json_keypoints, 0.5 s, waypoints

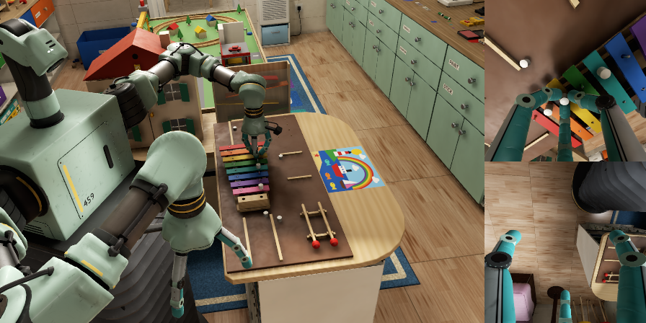R 428 -148 298, 0 0 -100, 0 100 0, 142, tips 0 -82 147, 71 41 147, -71 41 147. L 284 526 63, 0 0 -100, 25 -97 0, 12, tips 0 13 145, 14 -6 145, -12 -8 145. Base. Camera 701 -541 863, -33 74 -59, 93 35 -7
{"right": {"points": [428.3, -147.3, 418.1, 427.9, -228.6, 298.2, 427.9, -66.5, 298.0], "thumb": [0.0, -81.8, 146.7], "index": [70.7, 40.8, 146.7], "middle": [-70.7, 40.8, 146.7]}, "left": {"points": [284.4, 526.4, 182.6, 288.3, 510.3, 62.6, 280.3, 541.6, 62.5], "thumb": [0.0, 13.1, 145.3], "index": [14.2, -6.1, 145.3], "middle": [-11.6, -7.5, 145.4]}, "base": [0.0, 0.0, 0.000]}

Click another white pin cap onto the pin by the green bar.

{"right": {"points": [427.3, -147.8, 418.5, 427.2, -228.9, 298.5, 427.1, -66.8, 298.5]}, "left": {"points": [311.3, 548.2, 207.3, 316.3, 525.9, 87.4, 306.4, 569.6, 87.2], "thumb": [0.0, 20.1, 146.3], "index": [17.8, -9.5, 146.3], "middle": [-17.6, -10.5, 146.4]}}
